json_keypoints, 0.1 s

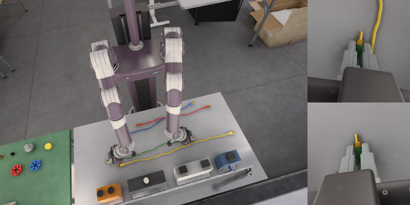R 503 -302 19, -1 -59 -81, -100 -1 2, 12. L 495 200 20, -1 57 -82, 100 2 0, 12. Base. Camera 821 -66 1073, -52 8 -85, 23 97 -5
{"right": {"points": [504.4, -232.1, 116.0, 518.9, -302.3, 18.5, 486.9, -302.6, 19.2]}, "left": {"points": [495.8, 130.7, 118.4, 510.9, 199.8, 20.2, 478.9, 199.3, 20.1]}, "base": [0.0, 0.0, 0.000]}

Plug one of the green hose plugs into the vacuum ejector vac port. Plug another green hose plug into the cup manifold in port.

{"right": {"points": [501.0, -233.3, 139.7, 513.2, -303.0, 42.3, 492.8, -304.3, 42.8]}, "left": {"points": [492.5, 121.4, 139.9, 506.0, 189.0, 41.1, 486.0, 189.7, 41.0]}, "base": [-0.1, 0.0, 0.000]}
